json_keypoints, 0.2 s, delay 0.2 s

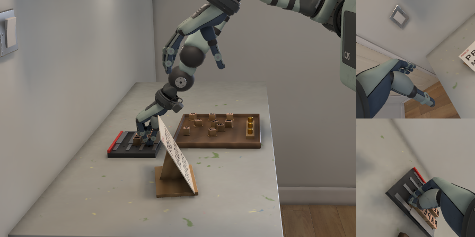R 601 -258 31, -2 -6 -100, 98 -20 0, 0, tips 12 34 104, 14 43 105, 5 37 60, -8 34 53. L 520 213 329, 0 0 -100, -100 0 0, 81, tips 13 10 103, 18 -89 104, 3 -89 105, -11 -90 102. Base. Camera 642 1304 540, -8 -96 -28, -100 9 -4
{"right": {"points": [603.1, -250.9, 150.4, 591.3, -256.4, 30.7, 610.9, -260.4, 30.6], "thumb": [12.4, 33.8, 104.5], "index": [14.1, 42.5, 105.2], "middle": [5.4, 36.8, 59.8], "ring": [-8.1, 33.8, 53.3]}, "left": {"points": [520.7, 213.3, 448.6, 470.2, 213.2, 328.7, 570.8, 213.2, 328.5], "thumb": [12.6, 10.3, 103.3], "index": [17.7, -89.0, 104.3], "middle": [3.4, -89.5, 105.3], "ring": [-10.6, -90.1, 102.1]}, "base": [0.0, 0.0, 0.000]}

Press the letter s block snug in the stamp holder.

{"right": {"points": [600.8, -261.3, 150.8, 589.0, -266.9, 31.1, 608.6, -271.0, 31.1], "thumb": [12.6, 38.4, 103.0], "index": [14.9, 37.3, 103.4], "middle": [5.4, 36.8, 58.1], "ring": [-8.1, 34.8, 51.3]}, "left": {"points": [520.8, 213.4, 448.5, 470.2, 213.4, 328.6, 570.8, 213.4, 328.4]}, "base": [0.0, 0.1, 0.000]}
